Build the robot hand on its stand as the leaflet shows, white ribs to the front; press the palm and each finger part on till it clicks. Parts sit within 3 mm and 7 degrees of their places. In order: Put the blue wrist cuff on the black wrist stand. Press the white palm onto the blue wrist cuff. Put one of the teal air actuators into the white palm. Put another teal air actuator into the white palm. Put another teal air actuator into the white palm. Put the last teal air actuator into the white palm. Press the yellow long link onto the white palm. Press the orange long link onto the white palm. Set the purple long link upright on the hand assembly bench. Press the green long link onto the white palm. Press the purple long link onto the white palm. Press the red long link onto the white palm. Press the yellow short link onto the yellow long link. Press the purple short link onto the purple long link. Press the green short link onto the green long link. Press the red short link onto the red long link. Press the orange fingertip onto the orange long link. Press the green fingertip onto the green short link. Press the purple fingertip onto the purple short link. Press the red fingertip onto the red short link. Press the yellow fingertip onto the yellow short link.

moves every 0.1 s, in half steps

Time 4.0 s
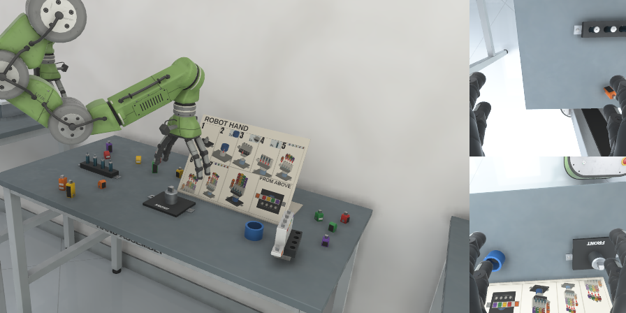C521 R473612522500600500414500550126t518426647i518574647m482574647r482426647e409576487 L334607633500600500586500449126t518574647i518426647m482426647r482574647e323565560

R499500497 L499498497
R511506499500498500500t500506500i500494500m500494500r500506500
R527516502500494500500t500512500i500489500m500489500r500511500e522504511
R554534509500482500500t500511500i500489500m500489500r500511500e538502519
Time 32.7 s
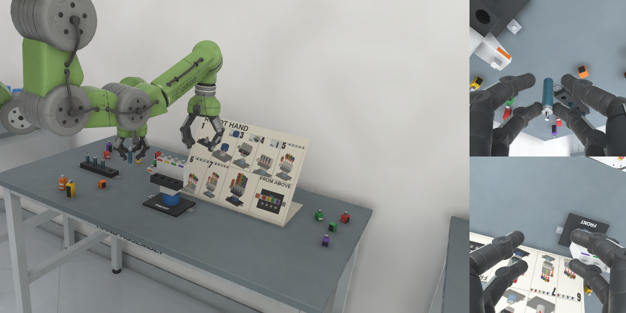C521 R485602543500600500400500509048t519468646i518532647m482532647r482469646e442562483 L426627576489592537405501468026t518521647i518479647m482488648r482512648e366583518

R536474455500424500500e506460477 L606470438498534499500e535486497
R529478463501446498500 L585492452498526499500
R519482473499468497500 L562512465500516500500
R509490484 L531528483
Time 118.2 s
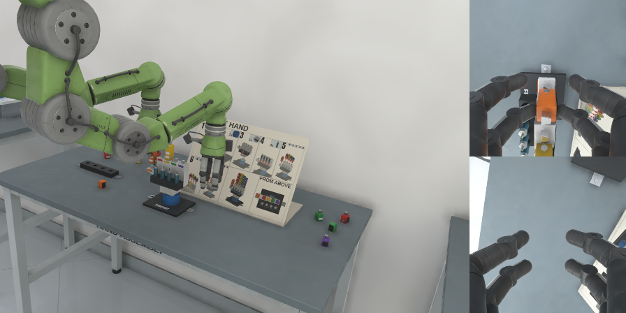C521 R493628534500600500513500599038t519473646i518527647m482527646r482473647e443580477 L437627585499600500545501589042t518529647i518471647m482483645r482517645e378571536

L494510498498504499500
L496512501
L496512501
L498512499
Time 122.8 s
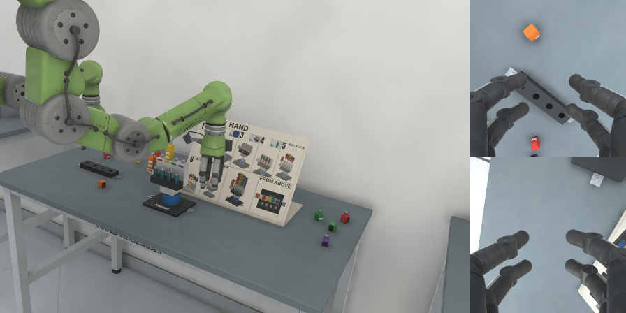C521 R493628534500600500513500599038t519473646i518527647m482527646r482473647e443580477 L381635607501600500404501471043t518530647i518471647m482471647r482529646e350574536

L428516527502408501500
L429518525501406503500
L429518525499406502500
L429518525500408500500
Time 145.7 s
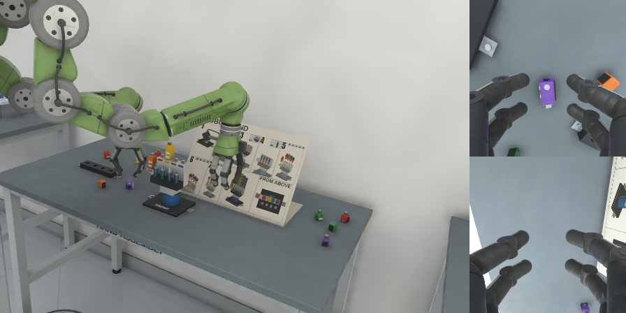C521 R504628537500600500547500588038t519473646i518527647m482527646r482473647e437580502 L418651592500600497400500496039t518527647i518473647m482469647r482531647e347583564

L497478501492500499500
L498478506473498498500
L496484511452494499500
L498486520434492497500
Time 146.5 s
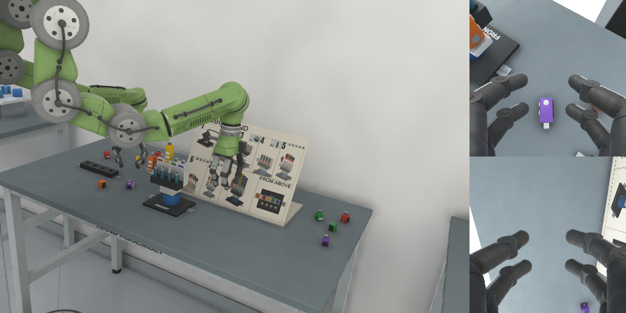C521 R504628537500600500547500588038t519473646i518527647m482527646r482473647e437580502 L418645597507572431401499489042t518529647i518471647m482471647r482529647e364577585

L496514511458494495500
L497526501478498497500
L496528499
L497520497
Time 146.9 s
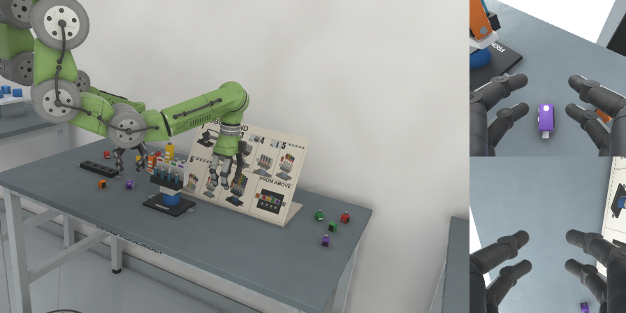C521 R504628537500600500547500588038t519473646i518527647m482527646r482473647e437580502 L417649598510556418401499487042t518529647i518471647m482471647r482529647e369577595

hold
hold
hold
Lt500520500i500480500
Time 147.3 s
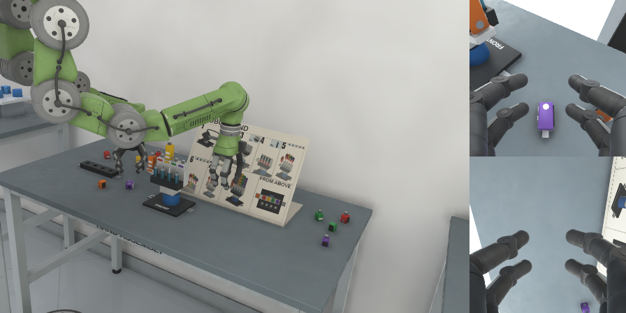C521 R504628537500600500547500588038t519473646i518527647m482527646r482473647e437580502 L417650598510557418401499487042t518529647i518471647m482471647r482529647e369578595

Lt500526501i500478501
Lt500524500i500477500
Lt500524497i500477497
Lt500526494i500477496
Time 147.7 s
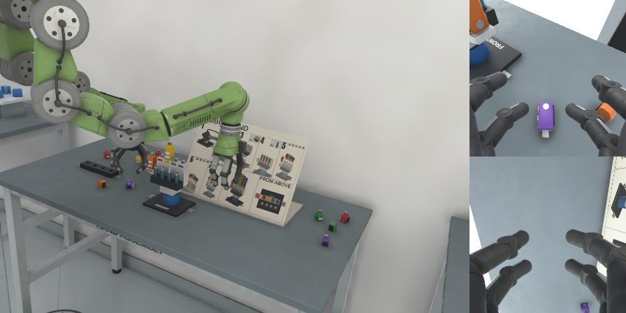C521 R504628537500600500547500588038t519473646i518527647m482527646r482473647e437580502 L417650598510557419401499487096t518558647i518446647m482471647r482529647e369578595

Lt500522494i500478494
Lt500517494i500480493
Lt500513495i500484494
Lt500510496i500488496
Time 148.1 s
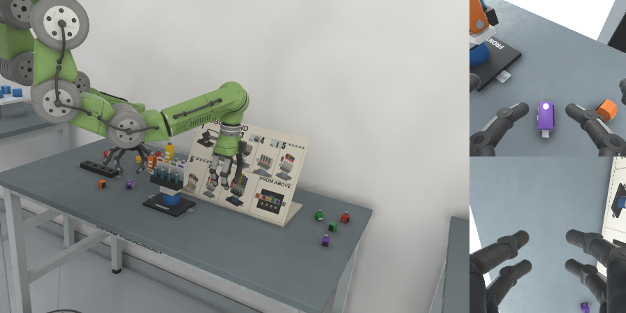C521 R504628537500600500547500588038t519473646i518527647m482527646r482473647e437580502 L417650598510557419401499487126t518583640i518420640m482471647r482529647e369578595

Lt500509496i500492497
Lt500508496i500493497
Lt500508496i500493497
L499502497t500507495i500493497
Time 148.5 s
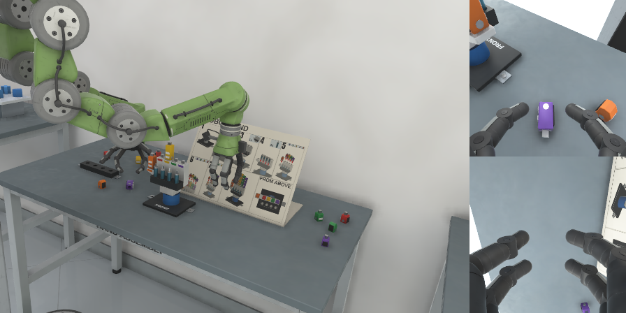C521 R504628537500600500547500588038t519473646i518527647m482527646r482473647e437580502 L417650598510557419401499487126t518595635i518410636m482471647r482529647e369578595

L499512497t500507494i500494497
L501524498501498498500t500505496i500494497
L501530498t500501498i500494496
L501530498t500498501i500494496
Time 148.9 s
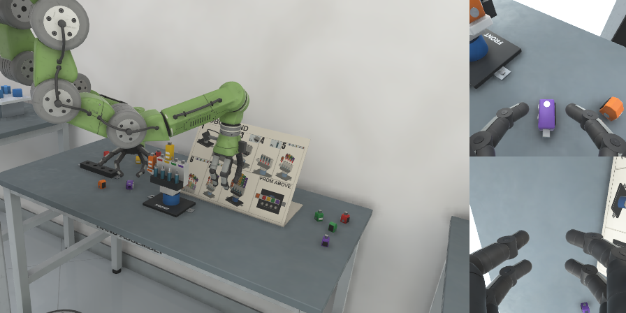C521 R504628537500600500547500588038t519473646i518527647m482527646r482473647e437580502 L418654598511557419401500486126t518601630i518402632m482471647r482529647e369580596

L499530497i500494496
L499530497
L499528497
L498522499
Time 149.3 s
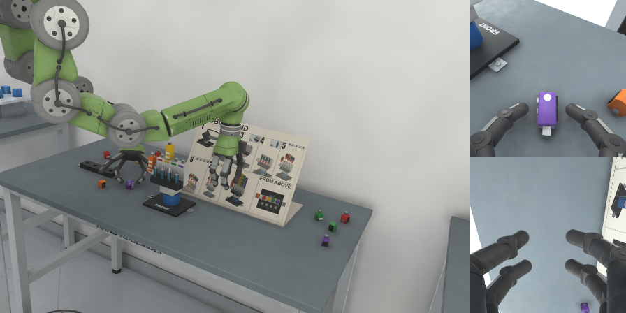C521 R504628537500600500547500588038t519473646i518527647m482527646r482473647e437580502 L418661597511557418401500486126t518599631i518396628m482471647r482529647e371583597

L498512499
hold
hold
hold
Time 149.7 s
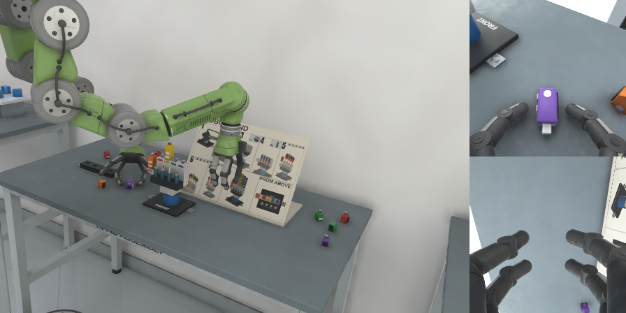C521 R504628537500600500547500588038t519473646i518527647m482527646r482473647e437580502 L418662598511557419401500486126t518599631i518396628m482471647r482529647e371583598

Lm500511501r500489501
Lm500518496r500482496
Lm500519495r500481495
Lm500519494r500481494
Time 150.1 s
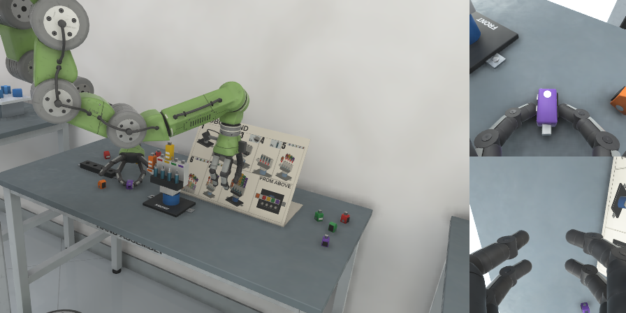C521 R504628537500600500547500588038t519473646i518527647m482527646r482473647e437580502 L418662598511557419401500486126t518599631i518396628m482481646r482518646e371583598

Lm500520492r500480492
hold
Lm500520491r500480491
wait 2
L498478499
L498456499
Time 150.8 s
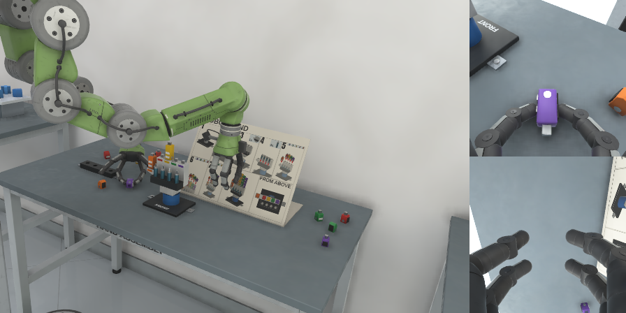C521 R504628537500600500547500588038t519473646i518527647m482527646r482473647e437580502 L418660598511557419401500486126t518599631i518396628m482482645r482518646e371583597

L499430497
L499420497504500501500
L502430501522506503500e480474458
L507450504545512504500
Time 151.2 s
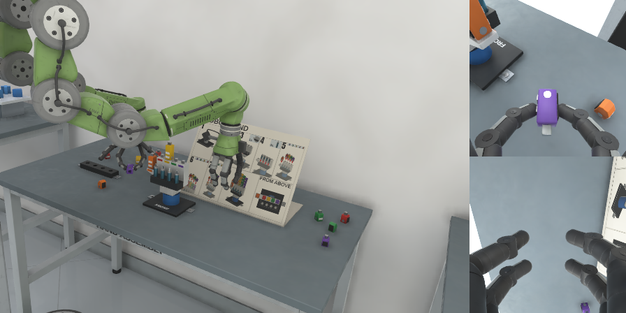C521 R504628537500600500547500588038t519473646i518527647m482527646r482473647e437580502 L418646598509566426401501488126t518599631i518396628m482482645r482518646e367577591

L515470511570516506500
L521486519586520507500
L524496523594520503500
L524502524595522499500
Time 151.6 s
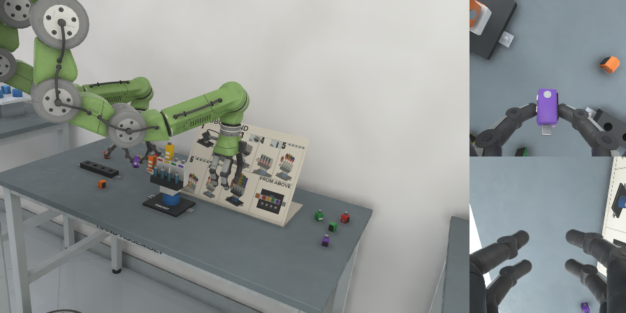C521 R504628537500600500547500588038t519473646i518527647m482527646r482473647e437580502 L422645604500597477400500502126t518599631i518396628m482482645r482518646e361580575

L522506524594522495500
L520510523595520491500
L515520519590520487500
L510530514582518487500
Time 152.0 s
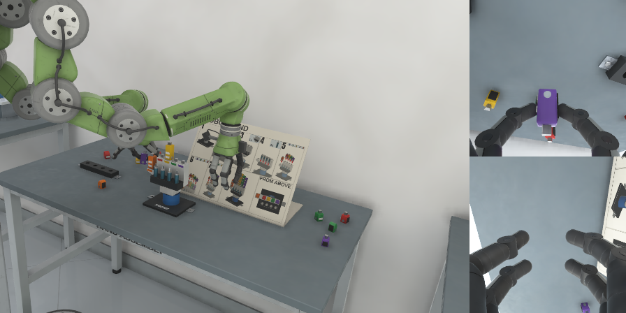C521 R504628537500600500547500588038t519473646i518527647m482527646r482473647e437580502 L427647610506592539401500517126t518599631i518396628m482482645r482518646e350588565

L504544506556514489500
L502554501530508493500
L498558499511504497500
L498552499
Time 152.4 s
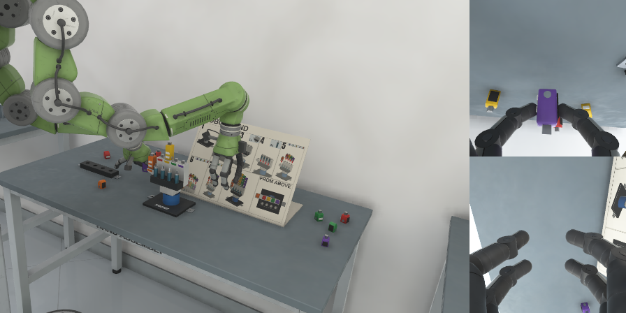C521 R504628537500600500547500588038t519473646i518527647m482527646r482473647e437580502 L427658611512582556402500522126t518599631i518396628m482482645r482518646e345593563

L496532499
hold
hold
hold
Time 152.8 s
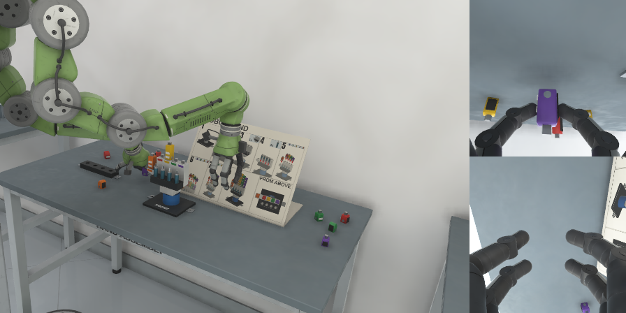C521 R504628537500600500547500588038t519473646i518527647m482527646r482473647e437580502 L427660611512582556402500522126t518599631i518396628m482482645r482518646e345593563

L498510499
L498518499
L498520499
L500514500
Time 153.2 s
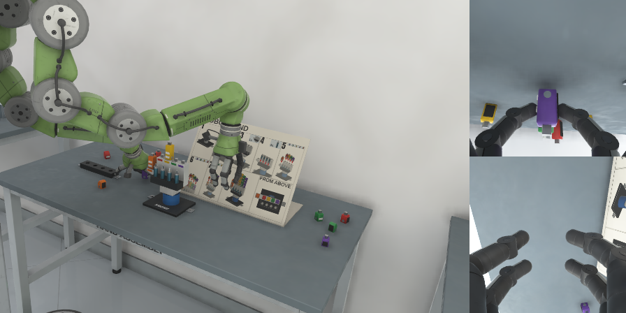C521 R504628537500600500547500588038t519473646i518527647m482527646r482473647e437580502 L427664611512582556402500522126t518599631i518396628m482482645r482518646e346594563

L498512499
L498508499
L498506499
L498504499
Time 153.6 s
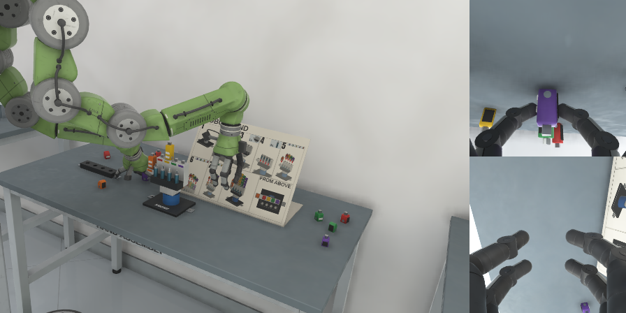C521 R504628537500600500547500588038t519473646i518527647m482527646r482473647e437580502 L427665611512582556402500522126t518599631i518396628m482482645r482518646e346594563

hold
L498502499
hold
hold
Lm500497499r500502499
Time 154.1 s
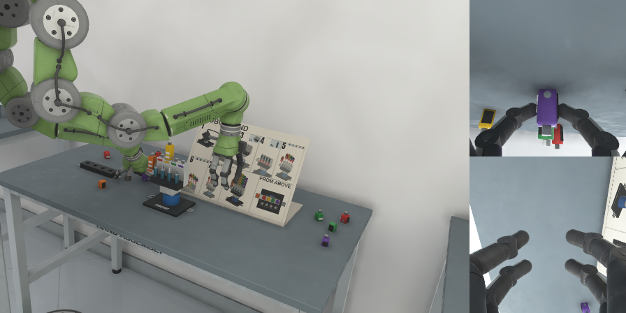C521 R504628537500600500547500588038t519473646i518527647m482527646r482473647e437580502 L427666611512582556402500522126t518599631i518396628m482482645r482518645e346594563

Lm500487499r500513499
Lm500488499r500512499
Lm500486499r500514499
Lm500492501r500508501
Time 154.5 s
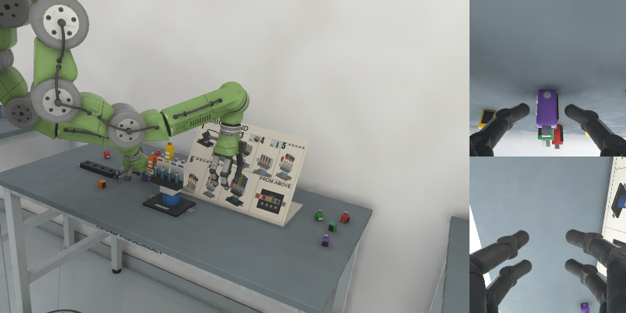C521 R504628537500600500547500588038t519473646i518527647m482527646r482473647e437580502 L427666611512582556402500522126t518599631i518396628m482470644r482529644e346594563

Lm500497502r500503502
Lm500501502r500499502
hold
hold
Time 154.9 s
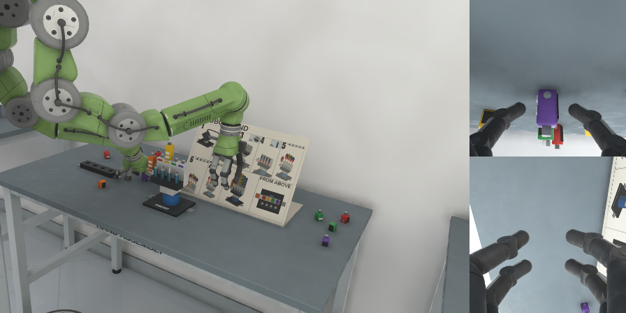C521 R504628537500600500547500588038t519473646i518527647m482527646r482473647e437580502 L427666611512582556402500522126t518599631i518396628m482468646r482532646e346594563

hold
L498478499m500501500
L498458499
L498446499
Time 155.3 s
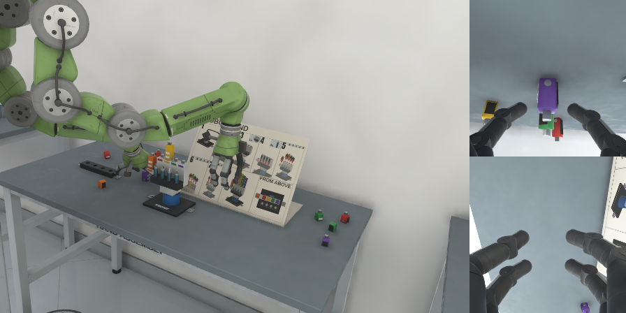C521 R504628537500600500547500588038t519473646i518527647m482527646r482473647e437580502 L427661611513582556402500522126t518599631i518396628m482469646r482531646e345594563

L497446501
L497448501
L500456500
L500474500
